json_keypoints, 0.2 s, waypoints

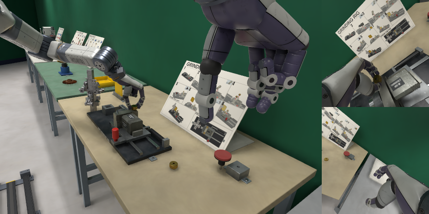R 500 -328 367, 0 0 -100, 98 17 0, 71, tips 15 4 124, 23 90 126, 6 90 125, -10 41 66, -22 39 59. L 510 291 120, 0 1 -100, -98 -21 0, 20, tips 16 -29 124, 23 -64 125, 6 -63 125, -10 -41 58, -21 -40 53. Base. Camera 328 -535 466, 32 87 -38, 94 -33 4
{"right": {"points": [499.6, -327.9, 486.7, 455.1, -335.7, 366.7, 544.5, -320.0, 366.8], "thumb": [14.9, 3.8, 124.1], "index": [23.4, 89.6, 125.6], "middle": [6.4, 89.6, 125.4], "ring": [-9.9, 40.7, 65.7], "little": [-21.7, 39.5, 59.4]}, "left": {"points": [510.8, 290.4, 239.9, 490.6, 286.7, 120.0, 529.9, 295.3, 119.8], "thumb": [15.7, -28.7, 124.1], "index": [23.3, -64.3, 124.9], "middle": [5.7, -63.5, 125.0], "ring": [-9.6, -40.6, 58.2], "little": [-21.2, -40.0, 52.7]}, "base": [0.0, 0.0, 0.000]}

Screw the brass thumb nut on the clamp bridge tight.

{"right": {"points": [500.6, -328.0, 486.3, 455.9, -335.9, 366.3, 545.5, -320.2, 366.4], "thumb": [14.8, 4.0, 124.2], "index": [23.5, 89.4, 125.6], "middle": [6.5, 89.5, 125.4], "ring": [-9.9, 40.8, 65.3], "little": [-21.5, 39.5, 59.4]}, "left": {"points": [511.1, 291.0, 239.3, 498.2, 293.7, 119.4, 522.9, 287.8, 119.3], "thumb": [15.6, -44.1, 119.6], "index": [22.3, -58.6, 122.9], "middle": [5.7, -56.8, 121.9], "ring": [-9.7, -41.3, 57.0], "little": [-21.1, -40.8, 51.6]}, "base": [-0.1, 0.2, 0.000]}
